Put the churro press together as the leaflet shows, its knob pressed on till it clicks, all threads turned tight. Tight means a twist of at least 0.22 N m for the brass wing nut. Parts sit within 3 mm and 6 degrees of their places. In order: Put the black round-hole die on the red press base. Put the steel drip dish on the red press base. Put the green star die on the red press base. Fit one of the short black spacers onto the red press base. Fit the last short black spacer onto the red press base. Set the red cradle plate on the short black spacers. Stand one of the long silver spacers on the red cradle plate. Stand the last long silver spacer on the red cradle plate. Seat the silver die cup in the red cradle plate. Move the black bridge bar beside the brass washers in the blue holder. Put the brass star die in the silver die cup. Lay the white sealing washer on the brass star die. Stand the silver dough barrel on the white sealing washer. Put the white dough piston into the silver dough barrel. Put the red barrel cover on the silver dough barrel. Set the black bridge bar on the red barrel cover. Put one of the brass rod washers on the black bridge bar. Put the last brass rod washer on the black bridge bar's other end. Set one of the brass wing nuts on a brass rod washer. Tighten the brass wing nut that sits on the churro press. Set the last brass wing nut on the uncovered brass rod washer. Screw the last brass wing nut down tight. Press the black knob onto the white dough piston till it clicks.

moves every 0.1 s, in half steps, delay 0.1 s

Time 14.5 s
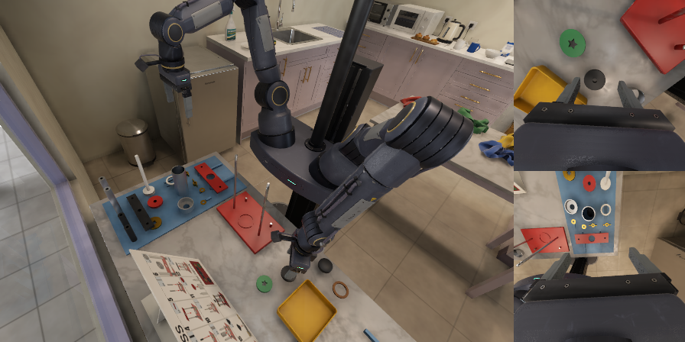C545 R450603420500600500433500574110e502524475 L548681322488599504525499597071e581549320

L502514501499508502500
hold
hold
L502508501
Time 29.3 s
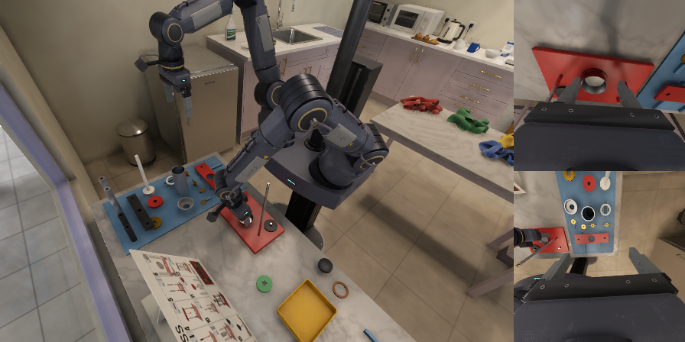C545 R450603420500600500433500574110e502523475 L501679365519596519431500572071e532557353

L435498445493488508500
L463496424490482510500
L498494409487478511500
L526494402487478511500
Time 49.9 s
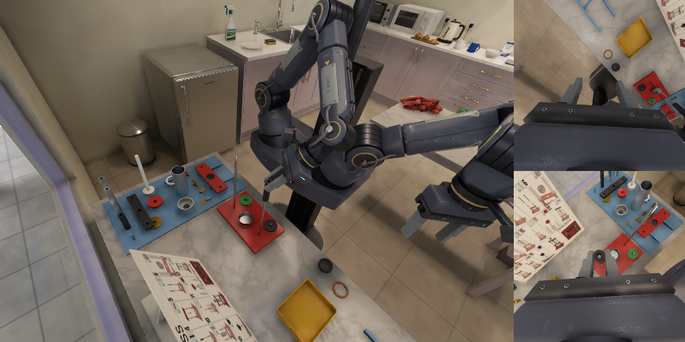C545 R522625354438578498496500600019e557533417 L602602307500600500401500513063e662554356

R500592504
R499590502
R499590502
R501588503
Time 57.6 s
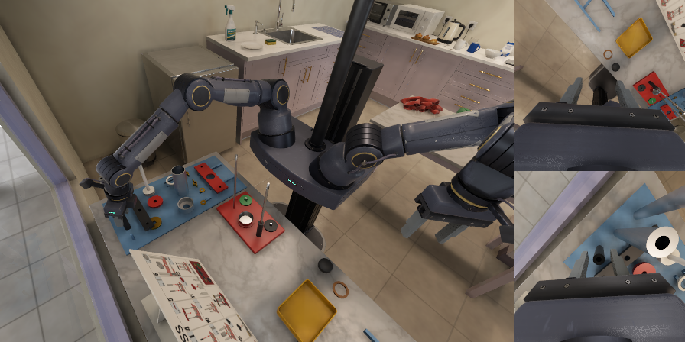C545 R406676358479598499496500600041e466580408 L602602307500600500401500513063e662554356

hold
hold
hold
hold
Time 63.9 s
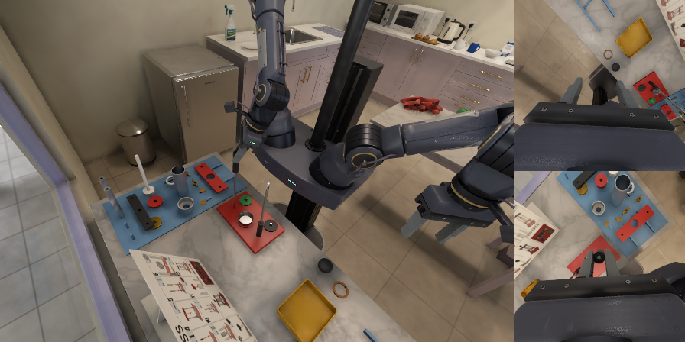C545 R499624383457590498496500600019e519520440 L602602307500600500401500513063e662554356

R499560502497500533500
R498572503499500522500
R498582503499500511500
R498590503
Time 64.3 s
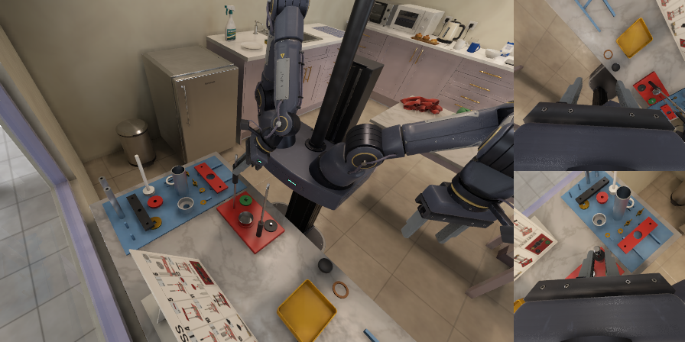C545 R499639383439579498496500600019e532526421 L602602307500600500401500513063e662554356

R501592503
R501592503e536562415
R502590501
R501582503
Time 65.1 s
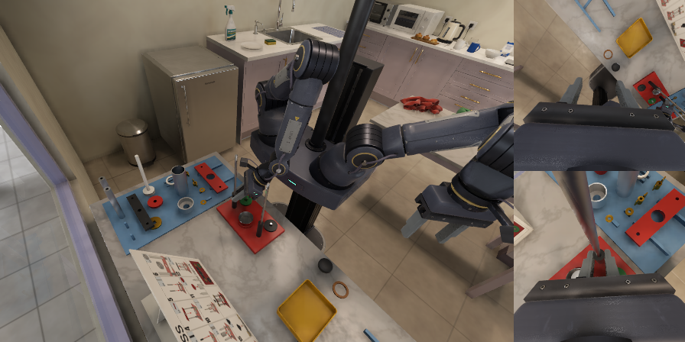C545 R499672383438578498496500600018e547550394 L602602307500600500401500513063e662554356

hold
hold
R499500502
R499500502
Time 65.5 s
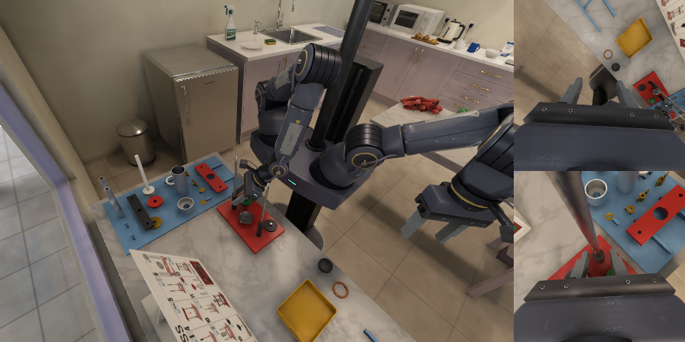C545 R499673383438579497496501600038e548550394 L602602307500600500401500513063e662554356

R501498503
R507490504
R514482503
R526468503
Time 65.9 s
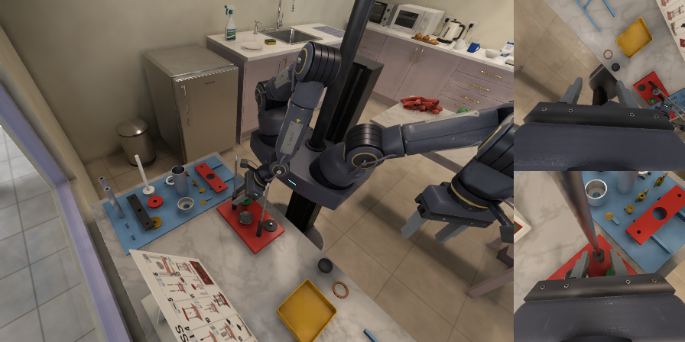C545 R500671383438579497496501600038e547548396 L602602307500600500401500513063e662554356

R535458504
R530462503
R519476504
R510488503
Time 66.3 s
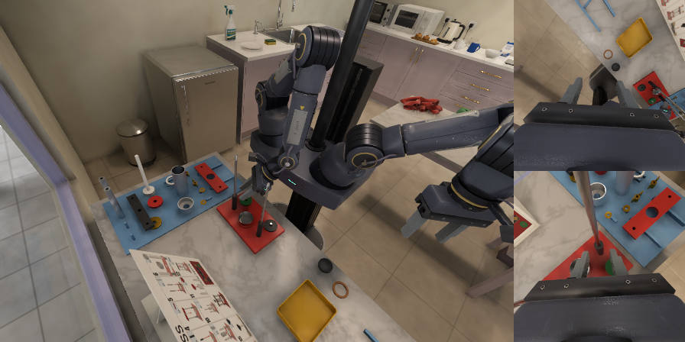C545 R506663383438579497496501600038e546541402 L602602307500600500401500513063e662554356

hold
hold
hold
R499486502501502498490
R499470502500504496500
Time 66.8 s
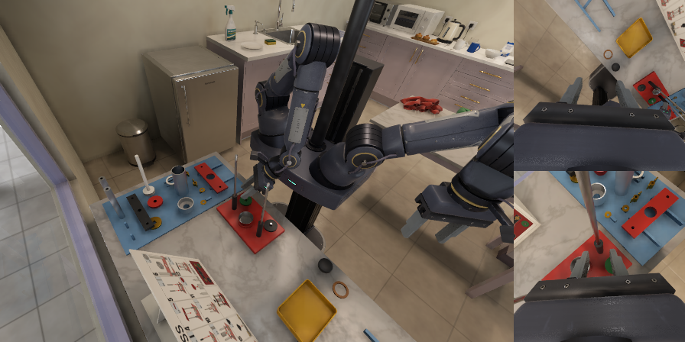C545 R507663383438579498496500600038e545540403 L602602307500600500401500513063e662554356

R501444503499508493500
R503420504500514491500
R502400505501516489500
R500396504500516488500
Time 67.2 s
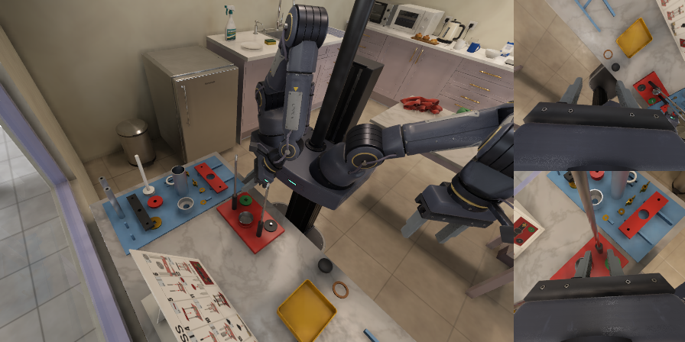C545 R507649383443582502504500600028e533528417 L602602307500600500401500513063e662554356

R501390503498518487500
R503392504500518488500
R502392505500518488500
R498394508498520487500
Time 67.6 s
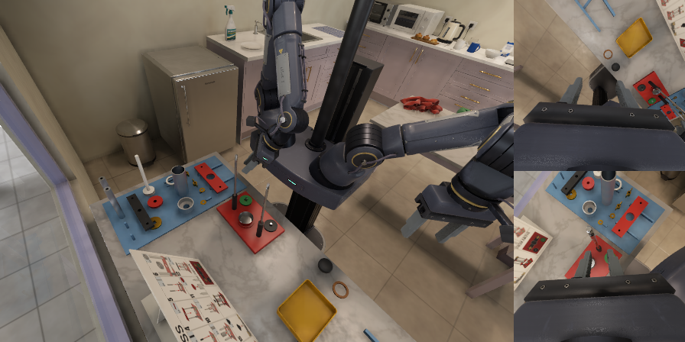C545 R508626384452587508516500599028e523520437 L602602307500600500401500513063e662554356

R488414516496522486500
R476440526496522486500
R459480536496522486500
R446518547496522486500
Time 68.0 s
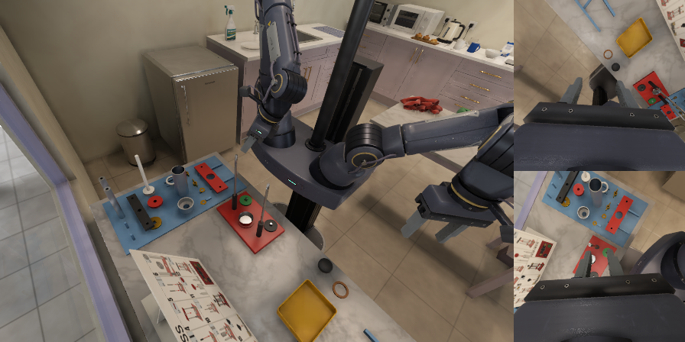C545 R504610388463592512532501595028e516518450 L602602307500600500401500513063e662554356

R440548553496520486500
R437562554495518488500
R437568554494518490500
R436570556492518489500
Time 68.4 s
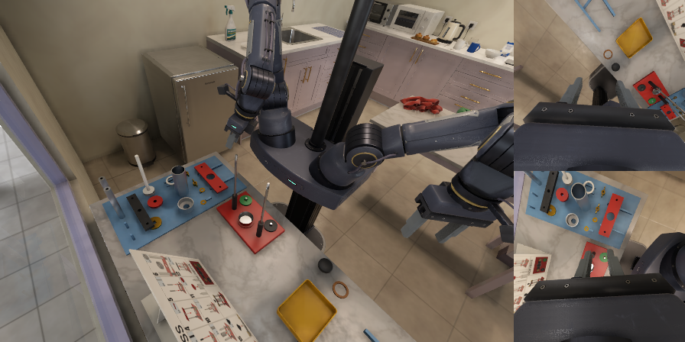C545 R491621399474596514545500589028e511519454 L602602307500600500401500513063e662554356

R437570554492518489500
R437570554494518490500
R441572552493516492500
R443576548492516491500
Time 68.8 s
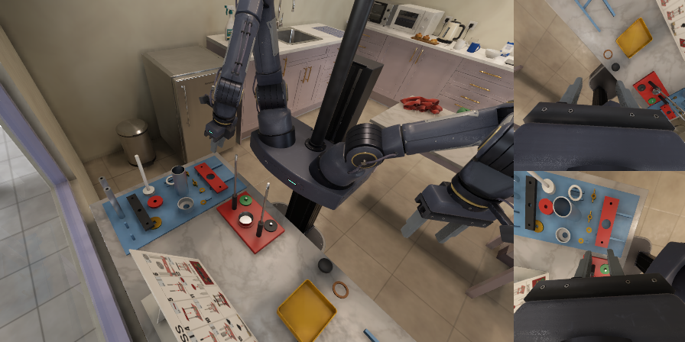C545 R478636410484598512557499582028e504521452 L602602307500600500401500513063e662554356

R450584543490518490500
R460590535492520491500
R473598524492518491500
R483602513490518490500
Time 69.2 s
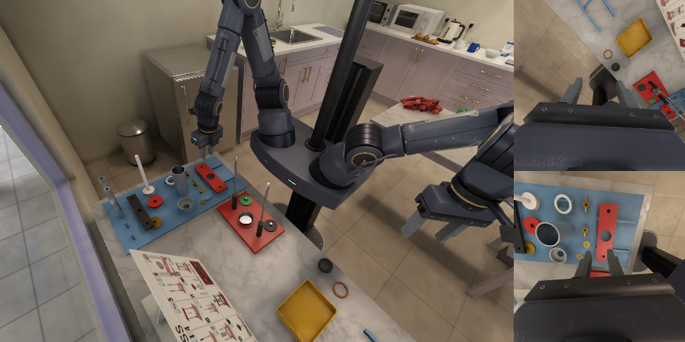C545 R468655418493599507568500574028e491529441 L602602307500600500401500513063e662554356

R493596508491516492500
R500590504492514493500
R502564501493510496500
R502538501495508497500
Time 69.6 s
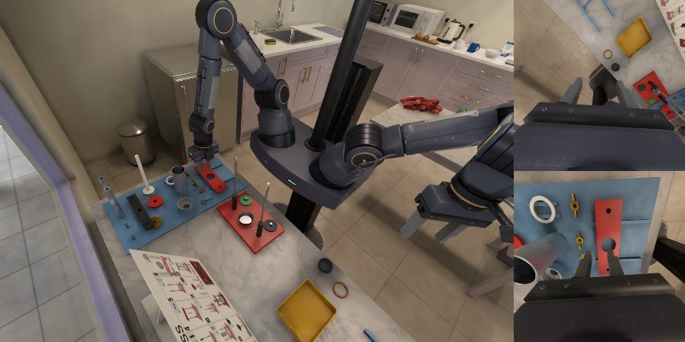C545 R467676419499600502575499566028e477542431 L602602307500600500401500513063e662554356

R502516501
hold
hold
hold
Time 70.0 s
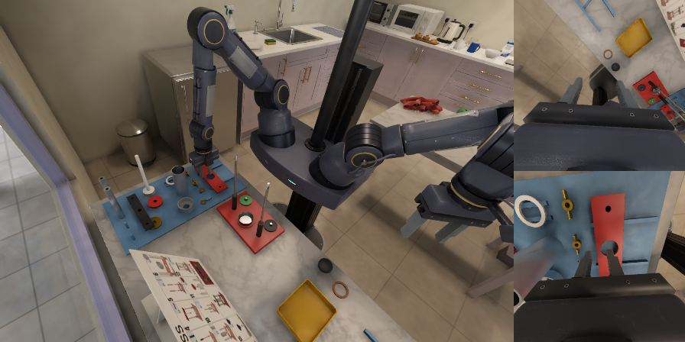C545 R467679419500600500577500564028e475544431 L602602307500600500401500513063e662554356

hold
hold
R502498501
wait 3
R501508503
R501520503
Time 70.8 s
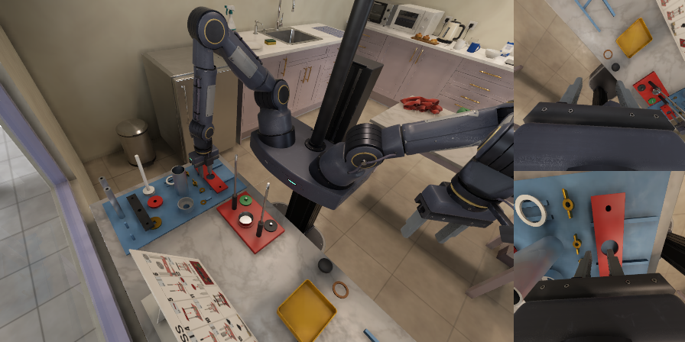C545 R467679419500600500577500564028e475544430 L602602307500600500401500513063e662554356

R499530502
R499534502
R501528503
R501518503
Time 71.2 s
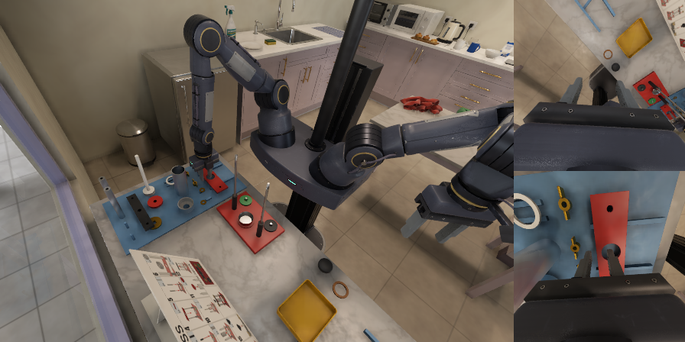C545 R467686419500600500577500564028e472550426 L602602307500600500401500513063e662554356

hold
hold
R502498501500500500478
hold
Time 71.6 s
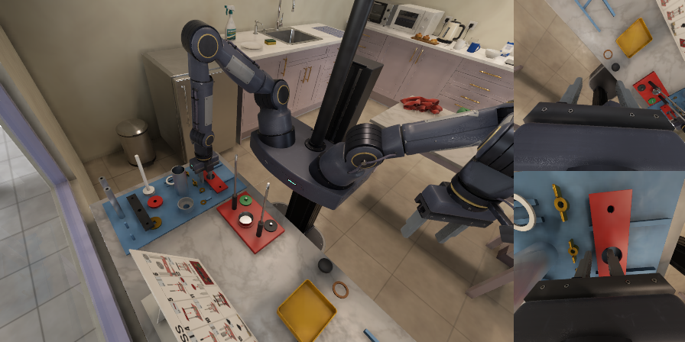C545 R467687419500600500577500564028e471551425 L602602307500600500401500513063e662554356

hold
hold
hold
hold
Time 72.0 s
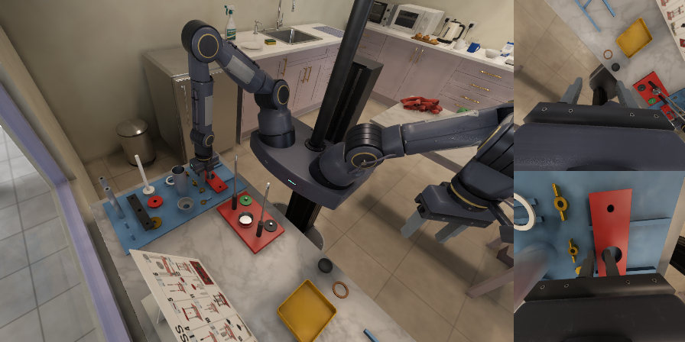C545 R467687419500600500577500564009e471551425 L602602307500600500401500513063e662554356

R501498503
R501488503
R500474500
R498454492
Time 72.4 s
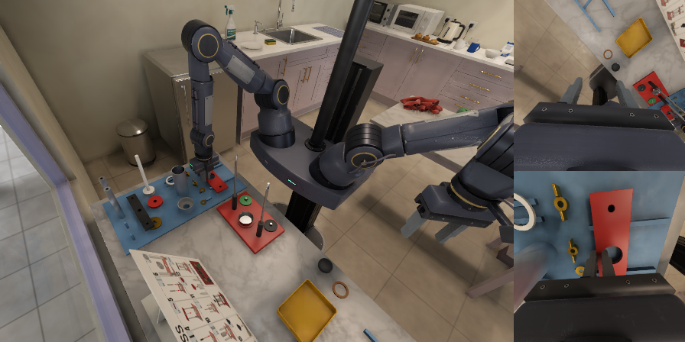C545 R467686419500600500577500564009e472549427 L602602307500600500401500513063e662554356

R492438482e525454542
R486428467
R483420453
R490418444
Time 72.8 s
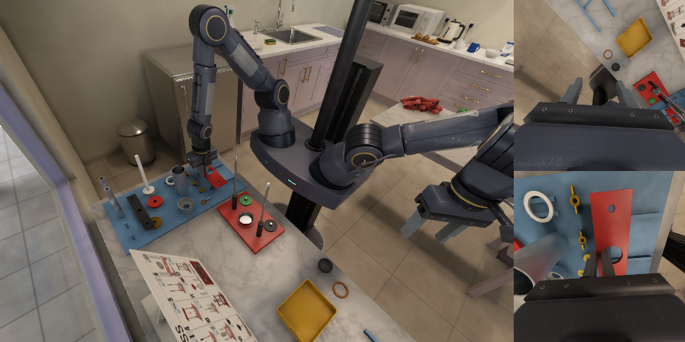C545 R465673414500600500577500564009e479538435 L602602308500600500401500513063e662554356

R500416438
R509416436
R515420437
R521424438
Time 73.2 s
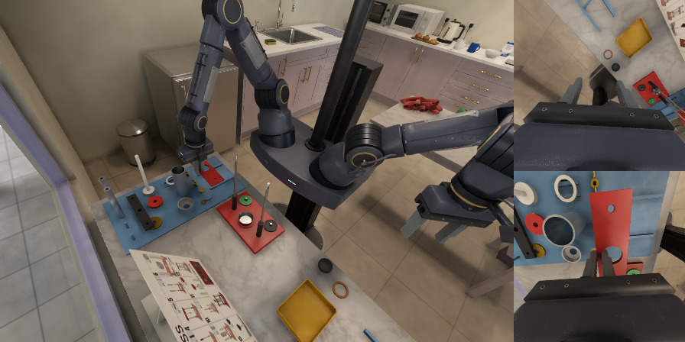C545 R465655400500600500577500564009e488531438 L602602307500600500401500513063e662554356

R524424438
R526422437e525486505
R527422435
R530426434
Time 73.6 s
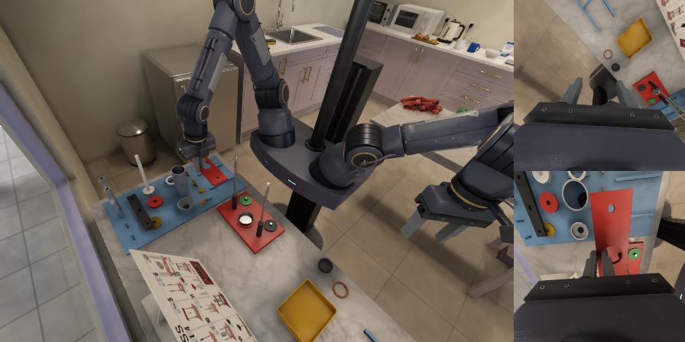C545 R470639386500600500577500564009e494527439 L602602307500600500401500513063e662554356

R534428436
R537430438
R540432438
R547436437
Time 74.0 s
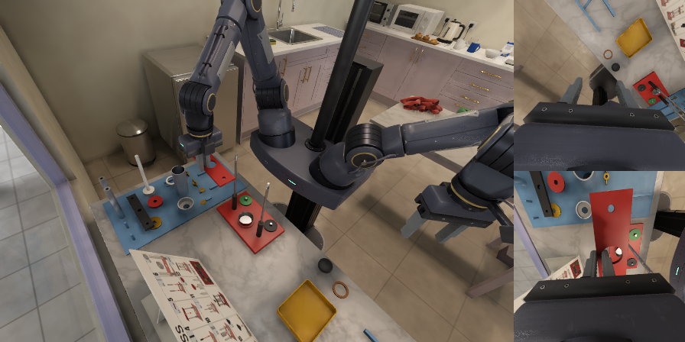C545 R477623372500600500577500564009e499526436 L602602307500600500401500513063e662554356

R555442439
R560454447
R562468459
R549482475
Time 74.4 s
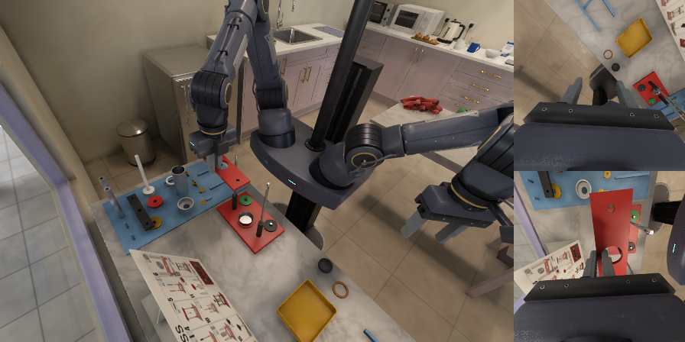C545 R489613359500600500577500564009e505526430 L602602307500600500401500513063e662554356

R532494488
R514498496
hold
hold
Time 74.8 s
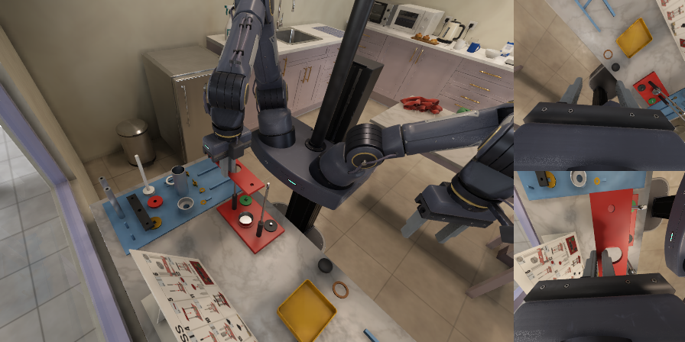C545 R495612355500600500577500564009e506526428 L602602307500600500401500513063e662554356

hold
hold
R510500510
R521502519
R537506532
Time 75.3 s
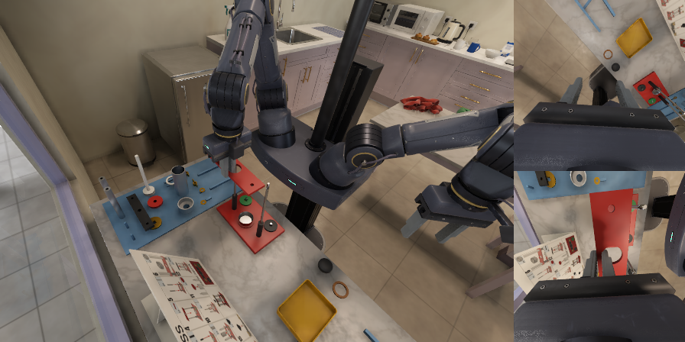C545 R496612356500600500577500564009e507525430 L602602307500600500401500513063e662554356

R547510538
R547512538
R538514531
R520514518
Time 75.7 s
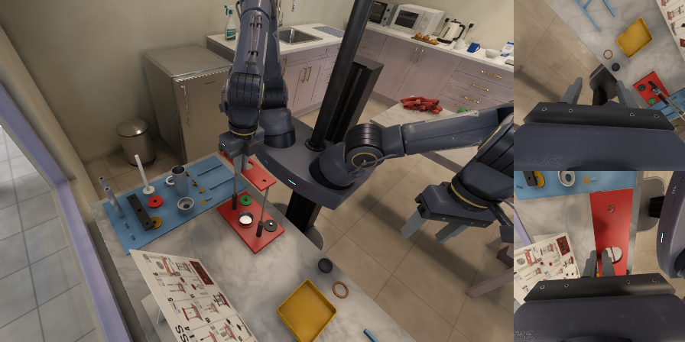C545 R506615363500600500577500564009e510523435 L602602307500600500401500513063e662554356

R507514508
R501512503
R501508503
R500504504
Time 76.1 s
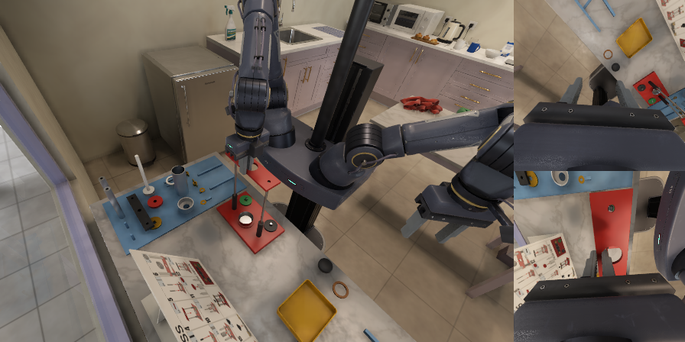C545 R507618364500600500577500564009e510523434 L602602307500600500401500513063e662554356

hold
hold
hold
R501508503
R501524503
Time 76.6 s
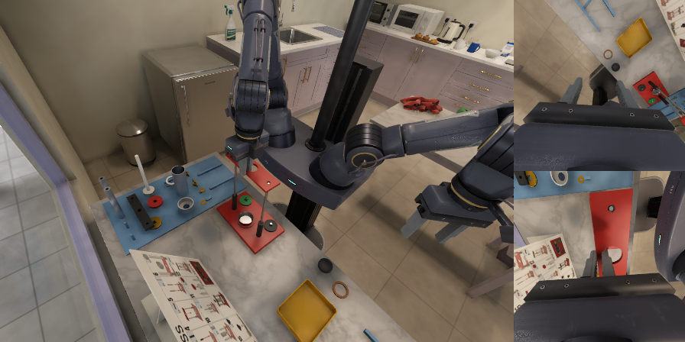C545 R507618365500600500577500564009e510523434 L602602307500600500401500513063e662554356

R501548503
R501566503
R501578503e489520459
R499584502
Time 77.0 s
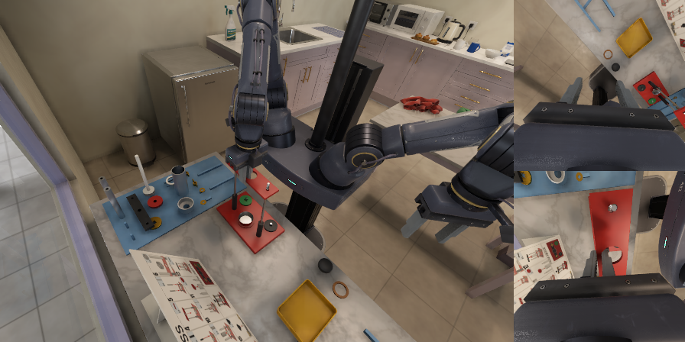C545 R507630365500600500577500564009e509526427 L602602307500600500401500513063e662554356

R501582503
R500582504
R500582504
R501580503
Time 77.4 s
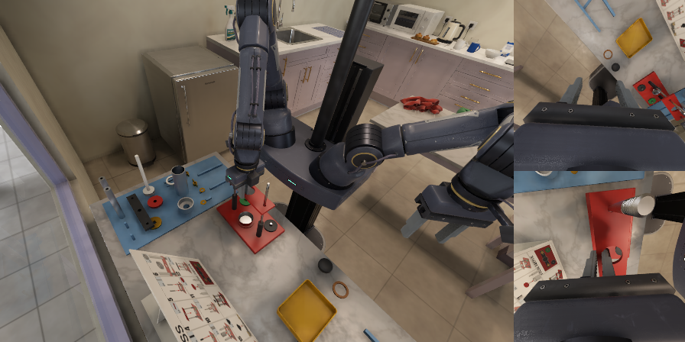C545 R507649365500600500577500564009e507533415 L602602307500600500401500513063e662554356

R501576503
R501564503
R501544503
R501526503500500500514
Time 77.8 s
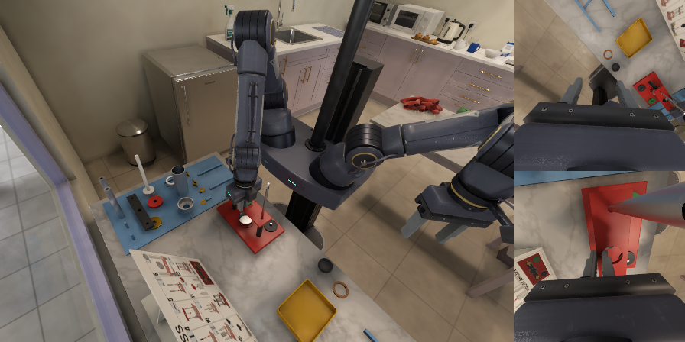C545 R507665365500600500577500564009e507540405 L602602307500600500401500513063e662554356

R499510502
hold
hold
hold
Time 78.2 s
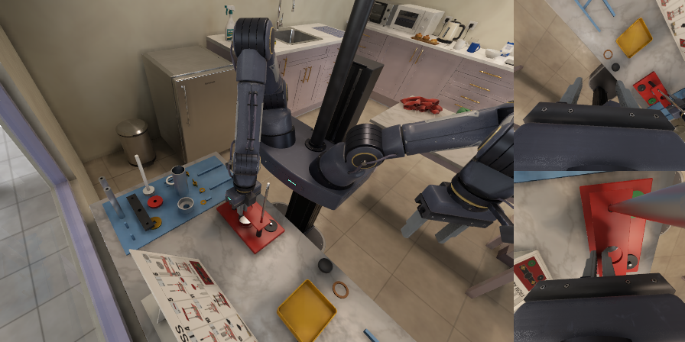C545 R507667364500600500577500564020e507541404 L602602307500600500401500513063e662554356

hold
hold
hold
R501488503
R499476502498500499517
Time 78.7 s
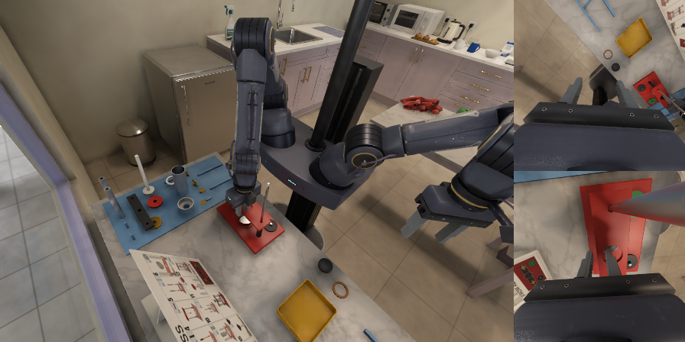C545 R507666364500600501577500564023e507541405 L602602307500600500401500513063e662554356

R490474494500496500500
R477476485502492501500e481500510
R460480473503488504500
R443480468503484504500
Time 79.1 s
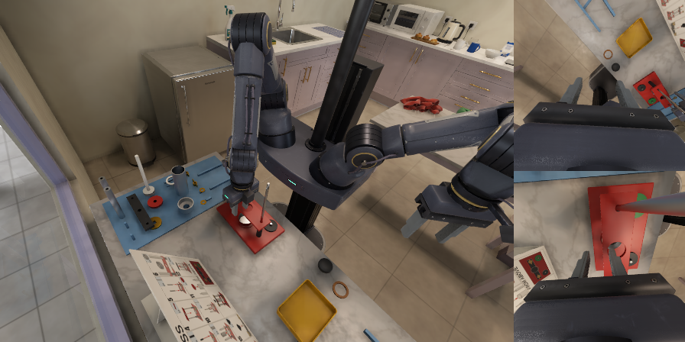C545 R502661361499600501573500568040e504540407 L602602307500600500401500513063e662554356

R426482477503480504500
R406480488504476505500
R399480500504476505500
R395482507503476506500
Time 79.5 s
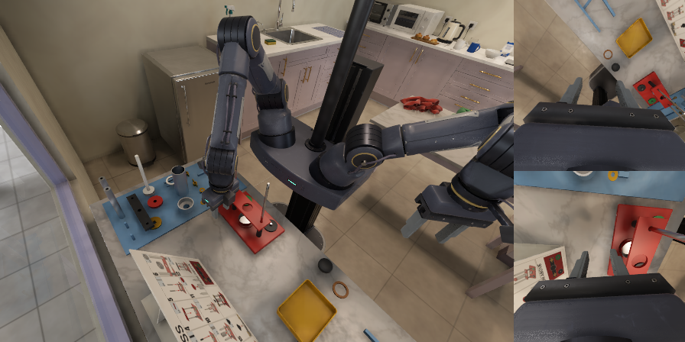C545 R484657357496600504561500579040e495543409 L602602307500600500401500513063e662554356

R395482512503476506500
R398482514503476506500
R394482516502476505500
R396484517502476505500e454516525
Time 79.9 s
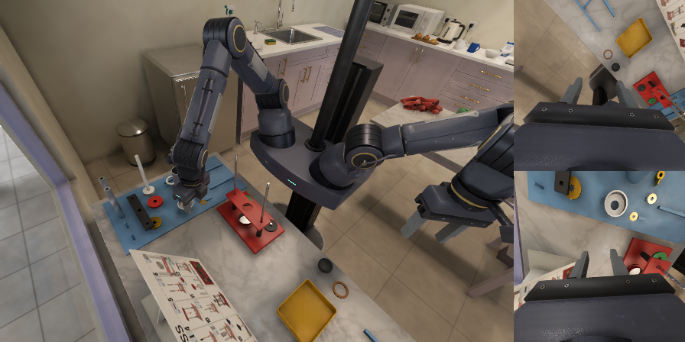C545 R461654360491599505546500589040e487545414 L602602307500600500401500513063e662554356

R396482517503476506500e455518523
R396482517502476508500
R396484517501476507500
R399484516502476505500
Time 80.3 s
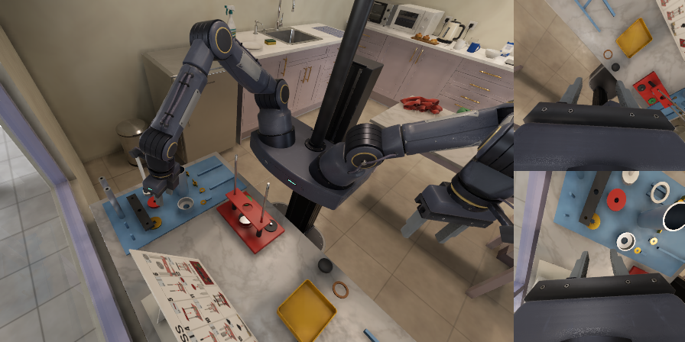C545 R439651363485599504529500596040e478549419 L602602307500600500401500513063e662554356

R397484515501476507500
R397484515501476507500
R396482517501476507500
R397482515501478507500
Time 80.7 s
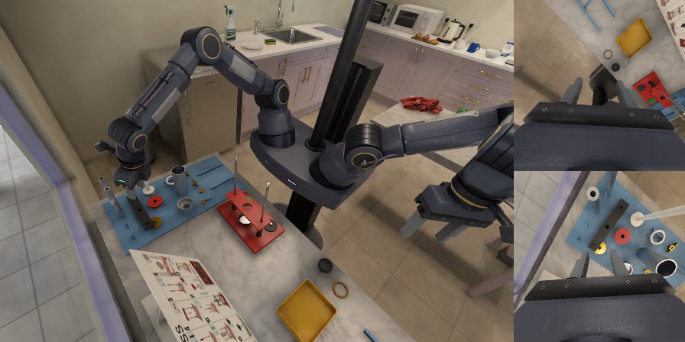C545 R417647366480598502512500599040e470555422 L602602307500600500401500513063e662554356

R407484514501480507500
R417486513499480506500
R439490511500486504500
R464494507501492503500
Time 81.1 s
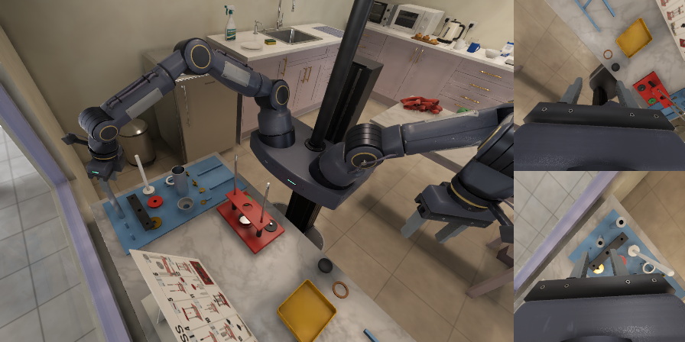C545 R399645369477597500498500600040e464563423 L602602307500600500401500513063e662554356

R485496503499496502500
R496498503
hold
hold
